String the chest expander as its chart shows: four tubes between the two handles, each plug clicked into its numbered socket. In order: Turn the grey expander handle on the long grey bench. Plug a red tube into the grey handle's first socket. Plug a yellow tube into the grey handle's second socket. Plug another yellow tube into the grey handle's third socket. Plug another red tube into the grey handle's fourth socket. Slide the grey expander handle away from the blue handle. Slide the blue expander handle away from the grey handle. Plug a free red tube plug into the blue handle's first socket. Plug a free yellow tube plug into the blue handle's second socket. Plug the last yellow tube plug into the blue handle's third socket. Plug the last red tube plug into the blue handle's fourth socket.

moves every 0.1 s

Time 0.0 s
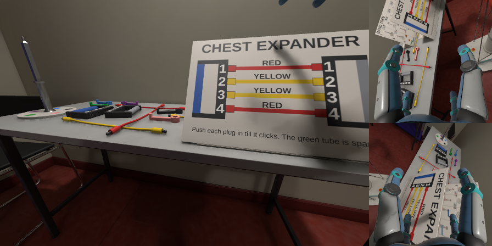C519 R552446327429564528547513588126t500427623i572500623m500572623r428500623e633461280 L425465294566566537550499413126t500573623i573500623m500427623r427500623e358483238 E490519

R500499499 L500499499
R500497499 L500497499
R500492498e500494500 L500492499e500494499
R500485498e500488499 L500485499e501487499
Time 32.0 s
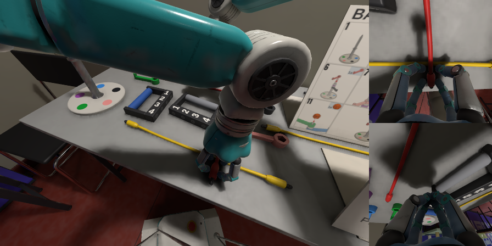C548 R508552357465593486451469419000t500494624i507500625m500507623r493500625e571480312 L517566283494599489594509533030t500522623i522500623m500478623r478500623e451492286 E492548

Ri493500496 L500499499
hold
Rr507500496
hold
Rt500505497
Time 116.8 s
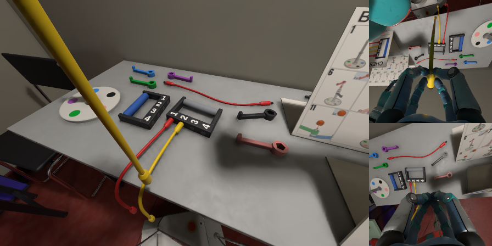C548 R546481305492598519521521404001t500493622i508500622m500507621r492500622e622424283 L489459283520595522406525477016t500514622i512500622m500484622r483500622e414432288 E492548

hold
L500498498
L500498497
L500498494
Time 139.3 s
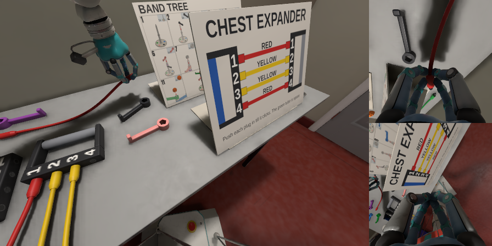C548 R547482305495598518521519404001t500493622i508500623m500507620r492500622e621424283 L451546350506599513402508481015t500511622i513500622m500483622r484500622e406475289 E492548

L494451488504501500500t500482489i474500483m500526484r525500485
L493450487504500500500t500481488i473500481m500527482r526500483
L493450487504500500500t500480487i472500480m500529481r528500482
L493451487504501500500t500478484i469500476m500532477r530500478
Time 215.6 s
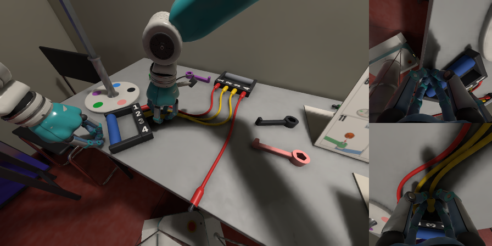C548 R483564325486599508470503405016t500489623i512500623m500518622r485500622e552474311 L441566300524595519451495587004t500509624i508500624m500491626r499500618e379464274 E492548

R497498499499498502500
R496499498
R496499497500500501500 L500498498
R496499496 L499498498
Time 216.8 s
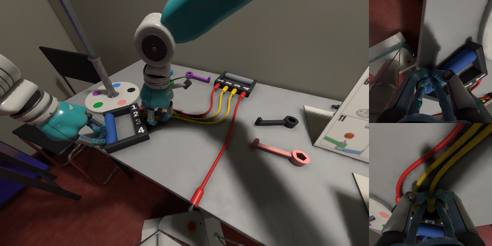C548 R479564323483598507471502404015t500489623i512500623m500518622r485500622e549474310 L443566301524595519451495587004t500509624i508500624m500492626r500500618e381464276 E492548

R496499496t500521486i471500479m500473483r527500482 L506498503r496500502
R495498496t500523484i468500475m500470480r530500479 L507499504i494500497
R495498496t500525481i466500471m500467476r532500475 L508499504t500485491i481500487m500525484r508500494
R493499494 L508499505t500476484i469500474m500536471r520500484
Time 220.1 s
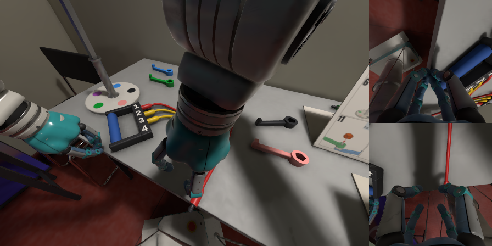C548 R502550275488599497513499401046t500470623i530500623m500530623r470500623e557458313 L443567294525595518453495588004t500509624i509500625m500492626r502500618e378466273 E492548

R510503475494493495500
R505501487497497497500
hold
hold
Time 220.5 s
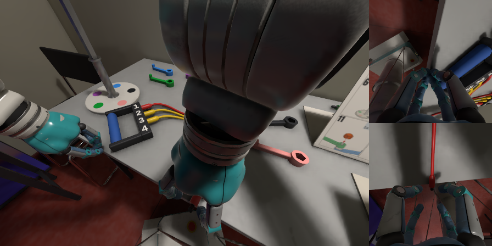C548 R505551268493599491520492402046t500470623i530500623m500530623r470500623e554459313 L443567294525595518453495588004t500509624i509500625m500492626r502500618e378466273 E492548

hold
R503507501t500501500i497500499m500496499r503500499
R507516503t500505498i492500497m500491497r509500497 Li491500495
R509523504500501500500t500501500i497500500m500497499r503500499
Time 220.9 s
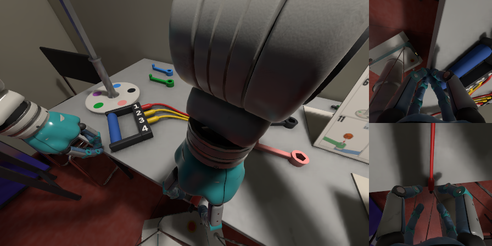C548 R506555268493599490520492402042t500471622i527500622m500526622r473500622e556462313 L443567294525595518453495588004t500509624i509500625m500492626r502500618e378466273 E492548

R508524504t500505499i493500498m500492498r508500498
R505521502500501500500t500498502i504500502m500505502r496500502 Lr497500502
R502516500t500498501
R500508499
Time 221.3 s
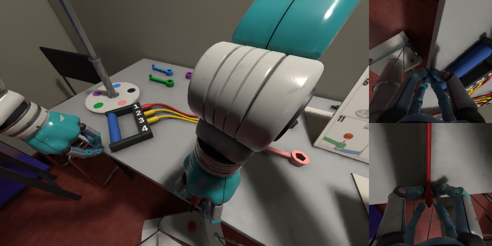C548 R508564270493599490518491402040t500472623i526500622m500526623r474500623e557469313 L443567294525595518453495588004t500509624i509500625m500492626r501500618e378466273 E492548

Rt500499500
Rm500501500
Rr499500500
R501499500
R501501500
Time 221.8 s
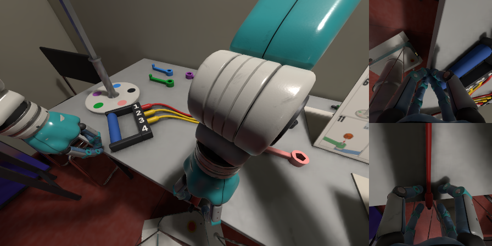C548 R508565270493599490518492402044t500471623i528500623m500528623r472500623e557469312 L443567294525595518453495588004t500509624i509500625m500492626r501500618e378466273 E492548

R500504499
R500505499
R500505499
R500499499
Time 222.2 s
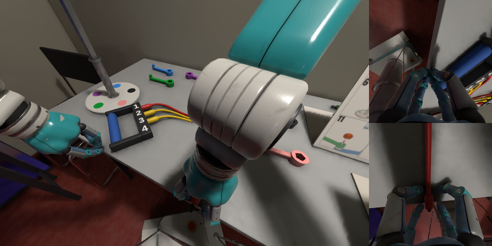C548 R508567270493599491518492402044t500472623i528500623m500528623r471500623e557471312 L443567294525595518453495588004t500509624i509500625m500492626r501500618e378466273 E492548

hold
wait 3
R500499500
hold
R500500500500500501500
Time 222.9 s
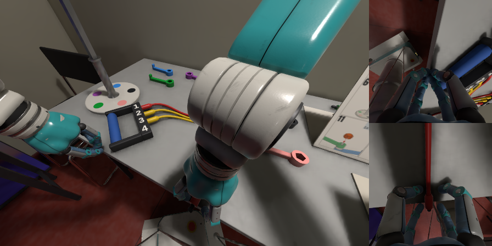C548 R508566270493599490518492402044t500472623i529500623m500528623r471500623e557471312 L443567294525595518453495588004t500509624i509500625m500492626r501500618e378466273 E492548

Rt500504500i496500500m500496500r504500500
Ri495500500m500495500r505500500
R500501500t500505500m500495500r505500500 Lr496500502
Rt500505500i495500500m500495500r505500500
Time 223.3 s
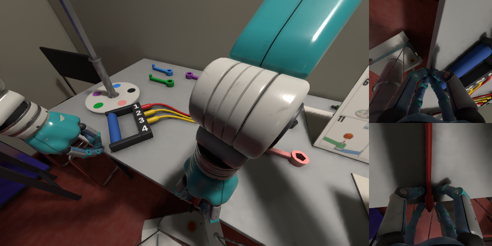C548 R508567270493599491518492402035t500476623i524500623m500524623r476500623e557471312 L443567294525595518453495588004t500509624i509500625m500492626r501500618e378466273 E492548

Ri496500500m500495500r505500500
Rt500504500i496500500m500495500r505500500
Rt500504500i496500500m500494500r506500500
Rt500504501i496500501m500494500r506500500
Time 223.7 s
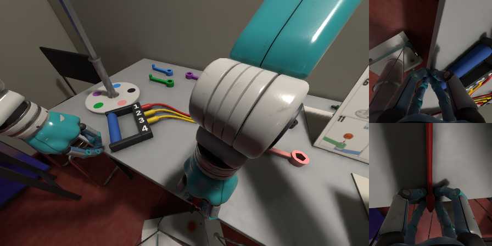C548 R508567270493599491518492402025t500481623i520500623m500519624r480500624e557471312 L443567294525595518453495588003t500509624i509500625m500492626r501500618e378466273 E492548

Rt500504500i496500500m500499499r501500499
Rt500504500i496500500m500500499r500500499
Rt500505500i495500500
Rt500505500i495500500
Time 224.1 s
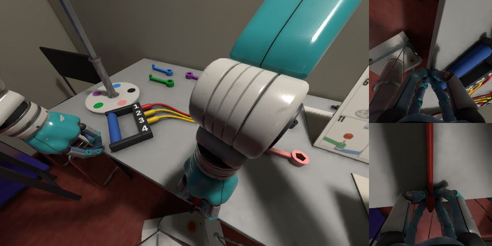C548 R508567270492599491518492402022t500485623i516500623m500520623r480500623e557471312 L443567294525595518453495588003t500509624i509500625m500492626r501500618e378466273 E492548

Rt500501500i499500500m500498500r502500500
Rt500510494i485500492m500483492r517500492
Rt500520487i472500481m500470482r530500482 Lr497500503
Rt500526482i465500472m500463473r536500473
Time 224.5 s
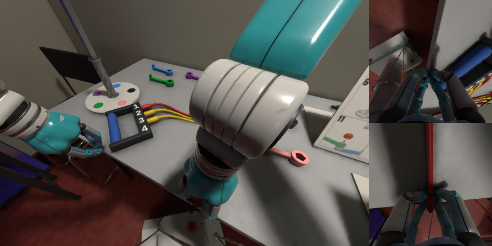C548 R508567270493599490518492402017t500487622i514500622m500517622r483500622e557471312 L443567294525595518453495588003t500509624i509500625m500492626r501500618e378466273 E492548

Ri466500473
Rt500524483r534500475 Lr497500502
Rt500519488i473500481m500472482r527500482
Rt500517490i475500484m500474484r525500485
hold
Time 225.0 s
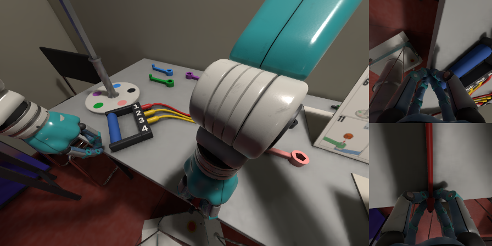C548 R508567270492599490518492402016t500487622i514500622m500517622r484500622e558471312 L443567294525595518453495588003t500509624i509500625m500492626r501500618e378466273 E492548

hold
Rt500519489i474500482m500472483r527500483
R500500499t500520487i472500480m500471481r529500481
hold
Rt500522485i469500477m500468477r531500478
Rt500524483i467500474m500465474r534500475
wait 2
R500490500
R499479503501501501500
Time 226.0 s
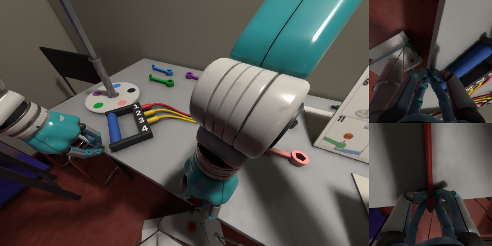C548 R508566270492599490518492402016t500488622i513500622m500517622r484500622e558470312 L443567294525595518453495588003t500509624i509500625m500492626r501500618e378466273 E492548

R496470512504503503500t500521485i470500477m500468477r531500478
R493466522507506504500t500517490i475500484m500474484r525500485
R487475535507510505500
R481488544505514505500
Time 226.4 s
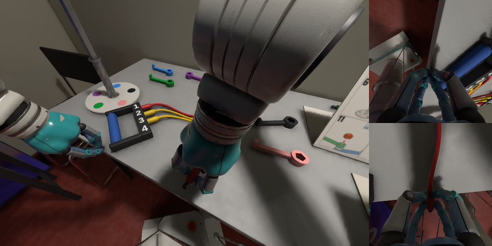C548 R505554280486599499510500400016t500487622i514500622m500517623r484500622e562460314 L443567294525595518453495588003t500509624i509500625m500492626r501500618e378466273 E492548

R478497549503516504500
R476501551502516504500
R476504550501516504500
R478505548501516504500
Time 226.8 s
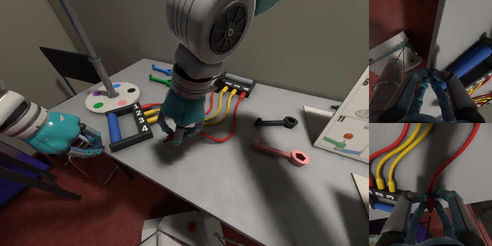C548 R495554302481598506485503401016t500487622i514500622m500517623r484500622e563461314 L443567294525595518453495588003t500509624i509500625m500492626r501500618e378466273 E492548

R481507543499513502500
R485510535497510501500
R490514523497506501500
R494516511
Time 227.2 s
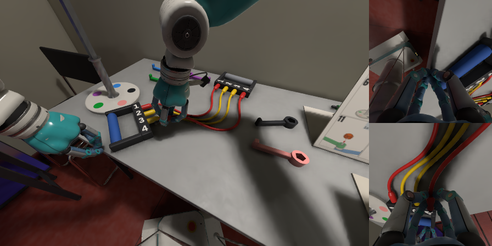C548 R488559317480598505470499405016t500487622i514500622m500517623r484500622e560467313 L443567294525595518453495588003t500509624i509500625m500492626r501500618e378466273 E492548

R497516504500501500500
R499514500
R499508499
hold
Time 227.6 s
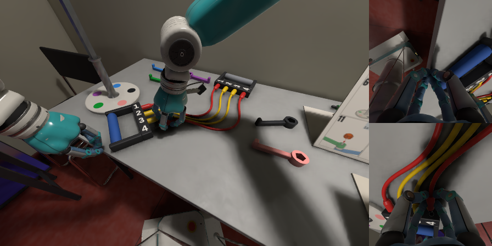C548 R487565318480598505469499405016t500487622i514500622m500517623r484500622e558472312 L443567294525595518453495588003t500509624i509500625m500492626r501500618e378466273 E492548

hold
hold
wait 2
R500498500501498500500
R499498500 L501499499
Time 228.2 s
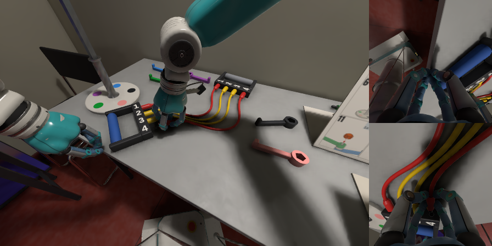C548 R487565318480598506471500404016t500487622i514500622m500517623r484500622e558472312 L443567294525595518453495588003t500509624i509500625m500492626r501500618e378466273 E492548

R498498499500498500500
R497498498 L502499499
R497499497
R496499497e493498499 L501498499
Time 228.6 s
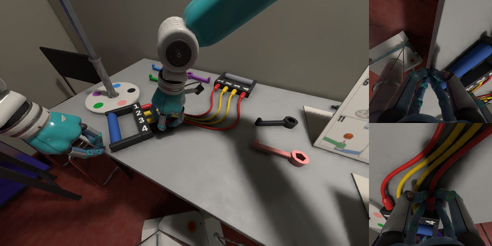C548 R486565318480598505472499404016t500487622i514500622m500517623r484500622e557472312 L443567294525595518453495588003t500509624i509500625m500492626r501500618e378467273 E492548

R496499497 L501498499
R496498498
R497499497 L503499501
R497499497 L505499502
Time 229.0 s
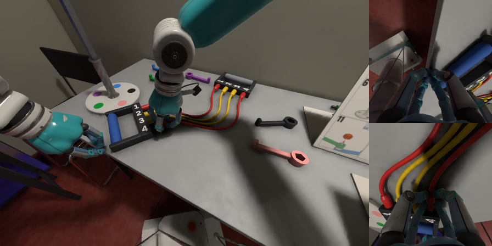C548 R484565317480598505472499404016t500487622i514500622m500517623r484500622e555472312 L444567294525595518453495588003t500509624i509500625m500492626r501500618e378467273 E492548

R497499498 L505499503
R497498498 L505498502
R497498497 L505498502
R496498497 L505498502
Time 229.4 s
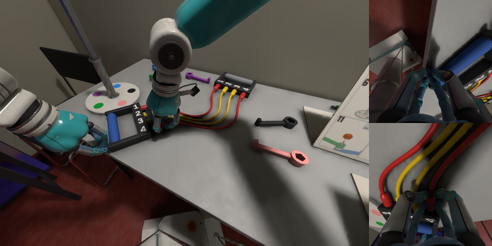C548 R483565316480598505472499404016t500487622i514500622m500517623r484500622e554472311 L446567295525595518453495588003t500509624i509500625m500492626r501500618e380467275 E492548

R496499497 L505499503i491500495r498500502
R496499497 L505499503
R496498497500500500500t500520487i472500480m500470480r528500481 L506498503r498500503
R495498496t500522485i469500477m500468477r531500478 L507498504
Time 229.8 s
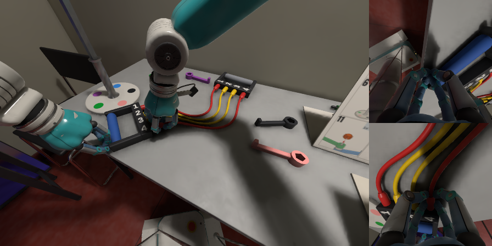C548 R482565316481598506472500404016t500488622i514500622m500517623r484500622e553472311 L448567296524595518453495588003t500509624i509500625m500492626r501500618e382467276 E492548

R494498495t500524483i467500473m500465474r533500474 L508498505
R493498494r533500475 L509498505r497500502
R492498493 L510498506
R490498492 L511498507
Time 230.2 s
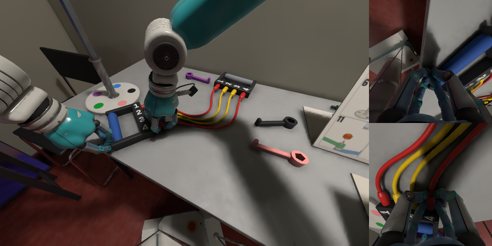C548 R482565316482598506471501404016t500488622i514500622m500517623r485500622e552472311 L449567297523596517453496588003t500509624i509500625m500492626r501500618e383467277 E492548

hold
hold
R494498494500499501500t500523484i467500475m500466475r532500476 L503498502
R497498496500500500500i468500475m500467476r531500477 L498498498
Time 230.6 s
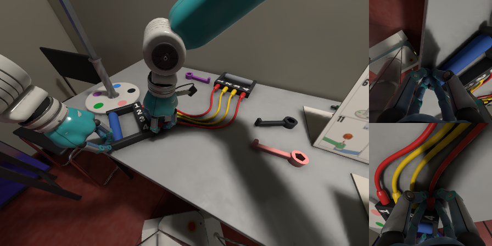C548 R481565316482598507471501404016t500488622i514500622m500517623r484500622e552472311 L448567297524595518453495588004t500509624i509500625m500492626r501500618e383467277 E492548

R500499499t500517489i475500483m500473483r525500484 L493498495
R504499502t500503497i492500495m500489495r509500495 L490498493
R505499503t500489500i509500500m500506500r493500500 L492499495
Rt500487501i512500501m500508500r491500501 L497499498
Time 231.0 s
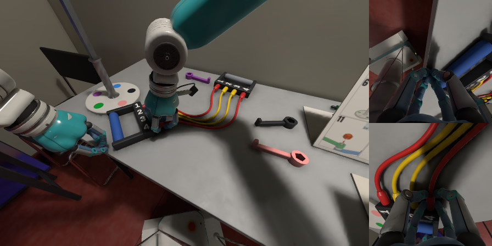C548 R482565317482598506471501404023t500483622i516500622m500520623r481500622e553473311 L445567295525595518453495588004t500509624i509500625m500492626r501500618e380467275 E492548

Rt500487501i513500501m500508500r490500501
Rt500494501i507500501m500506500
Rt500499500i502500500m500502500r498500500
R501496499 L500497499
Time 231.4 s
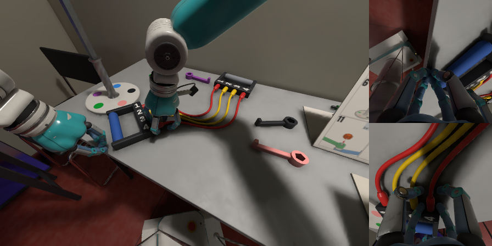C548 R482565317482598506471501404038t500474623i526500623m500526623r474500623e553473311 L445567295525595518453495588004t500509624i509500625m500492626r501500618e379467274 E492548

R501488500m500499500r501500500 L500488499
R502477501t500496500i504500500m500504500r496500500 L500477499i492500496r496500503
R508469500 L499467500501500501500t500500498i499500498m500503497r490500504
R516465500501500500500 L496459502502499504500t500512499i512500499m500489498r477500505
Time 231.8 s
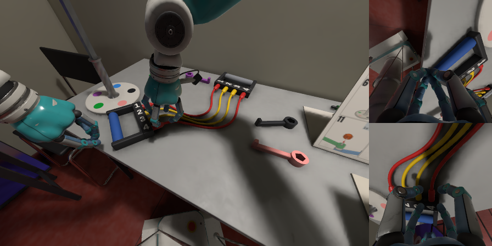C548 R485555317482598507471501404044t500471623i528500623m500528623r472500623e556467313 L445556295524595519453494588005t500510624i509500624m500491625r500500618e378460274 E492548

R530469500506500500500e525466505 L491453506504498510500t500521500i521500499m500479498r470500505
R542474499510500500500e534466504 L487449510506498515500t500517499i521500499r472500503
R550477498511501500500 L485451511505498514500t500511500r484500501
R554478498510501500500 L486456510503498510500t500504499
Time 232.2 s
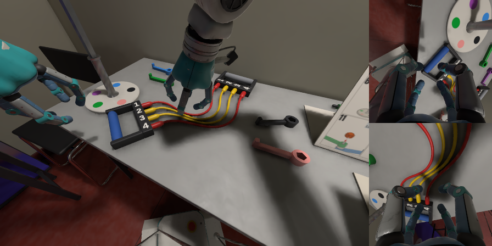C548 R503543317482596521470515406046t500471623i529500623m500530623r470500623e570452314 L438535300506596527453479586043t500529623i529500623m500472624r471500623e379442272 E492548

R553476499508501500500 L489465508503499506500i502500500e500471491
R554477498505501498500 L493477505502499504500e502481495
R553477499503501496500 L496489502
R552478499501501495500 L499497500
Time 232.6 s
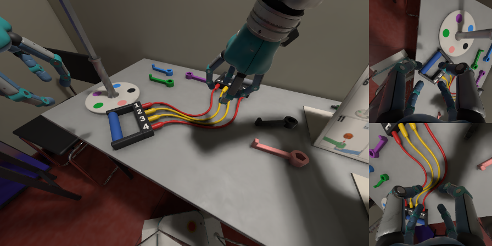C548 R527535317485595528470522407046t500471623i529500623m500530623r470500623e591442309 L435528302501596529453475585046t500530623i530500623m500471624r470500623e379434269 E492548

R548479500500500495500
R543481499500500495500
R532486499
R521490499500501497500
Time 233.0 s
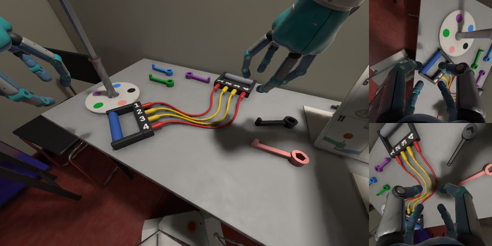C548 R543528317490596528470524408046t500470623i529500623m500530623r470500623e606434301 L436528302501596529453475585046t500530623i530500623m500470624r470500623e379434269 E492548

R510495499
hold
hold
R500499500
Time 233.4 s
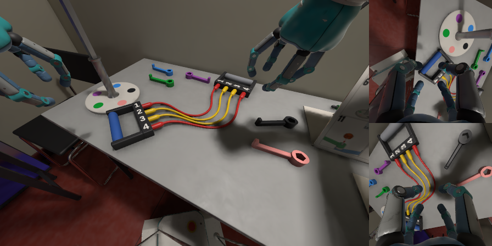C548 R545527317492596528470524408046t500470623i529500623m500530623r470500623e608433299 L436528302501596529453475585046t500530623i530500623m500470624r470500623e379434269 E492548

hold
hold
hold
hold
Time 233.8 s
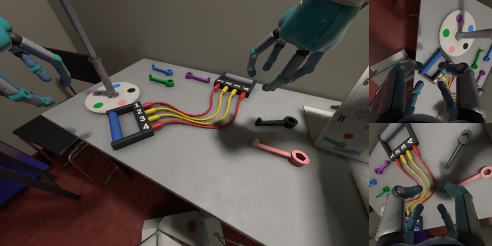C548 R545527317492596528470524408046t500470623i529500623m500530623r470500623e608433299 L436528302501596529453475585046t500530623i530500623m500470624r470500623e379434269 E492548

done
